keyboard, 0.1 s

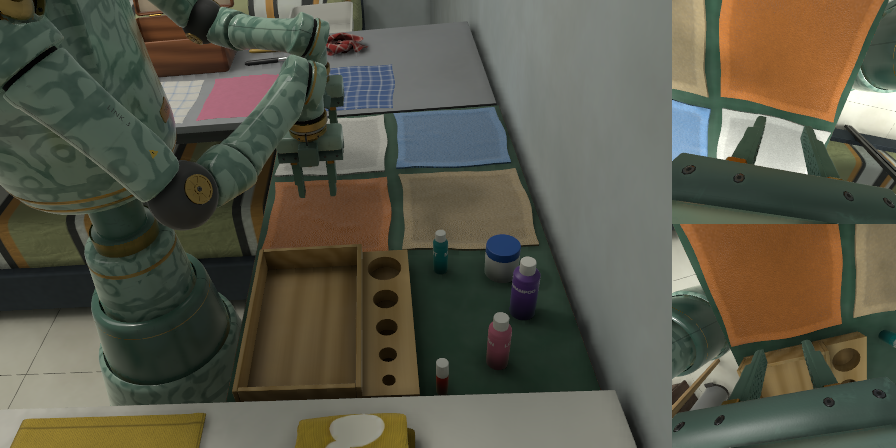R -100 636 891, 0 100 0, 100 0 -5, 45. L -98 640 1088, 0 100 0, -100 0 5, 45. Base. Camera 1537, -7 63 78, 99 10 0

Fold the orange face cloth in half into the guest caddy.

R> f9 L> f8 j1
